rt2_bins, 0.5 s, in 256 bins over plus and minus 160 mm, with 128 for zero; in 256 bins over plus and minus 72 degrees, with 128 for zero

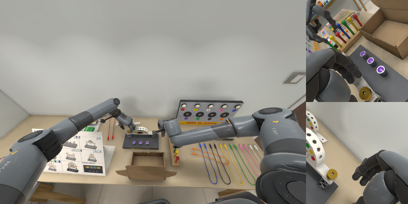R 506 -139 164, -1 1 -100, 100 -1 -1, 48, tips 17 14 124, 26 79 125, 6 79 125, -13 40 67. L 581 99 136, 0 0 -100, 39 92 0, 48, tips 16 -15 123, 26 -79 125, 6 -79 124, -13 -40 67. Base. Camera 132 -14 782, 73 -13 -67, -17 -99 0

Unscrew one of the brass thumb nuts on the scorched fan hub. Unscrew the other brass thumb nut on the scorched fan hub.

0 157 163 120 127 128 67 129 128 128 128 128 128 128 128 128 128 128 128 128 128 128 128 128 128 128 129 128 128 128 128 128 128 128 128 128 128 128 128 128 128 128
